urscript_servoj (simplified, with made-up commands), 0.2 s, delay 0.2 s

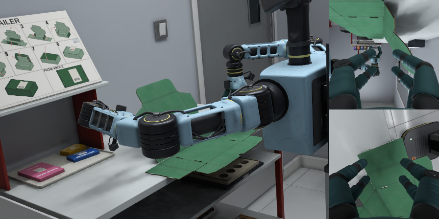R joints 105 61 -96 116 -80 94 73, 421 -228 941, 0 -1 -100, -95 31 0, 57, tips 18 -37 131, 19 37 131, -19 37 131, -19 -36 131. L joints 84 74 -83 89 -28 75 8, 484 242 1002, 3 -91 -42, 100 4 0, 29, tips 18 22 131, 19 -22 131, -19 -22 131, -19 22 131. Torso joints 610. Base. Camera -520 1226 1412, 65 -72 -25, -75 -65 -11
right: servoj([1.8390, 1.0579, -1.6681, 2.0272, -1.3970, 1.6410, 1.2810])
right: rq_move(124)
right: set_thumb([0.018, -0.037, 0.131])
right: set_index([0.019, 0.037, 0.131])
right: set_middle([-0.019, 0.037, 0.131])
right: set_ring([-0.019, -0.036, 0.131])
left: servoj([1.4584, 1.2876, -1.4412, 1.5461, -0.4886, 1.3160, 0.1481])
left: rq_move(189)
left: set_thumb([0.018, 0.022, 0.131])
left: set_index([0.019, -0.022, 0.131])
left: set_middle([-0.019, -0.022, 0.131])
left: set_ring([-0.019, 0.022, 0.131])
set_torso([0.610])
set_base([0.000, 0.000, 0.0000])

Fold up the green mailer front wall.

right: set_thumb([0.019, -0.038, 0.132])
right: set_ring([-0.019, -0.037, 0.131])
left: servoj([1.4578, 1.2875, -1.4414, 1.5461, -0.4885, 1.3155, 0.1472])
left: rq_move(59)
left: set_thumb([0.018, 0.056, 0.133])
left: set_index([0.019, -0.057, 0.133])
left: set_middle([-0.019, -0.057, 0.133])
left: set_ring([-0.019, 0.057, 0.133])
set_base([0.000, 0.000, 0.0001])
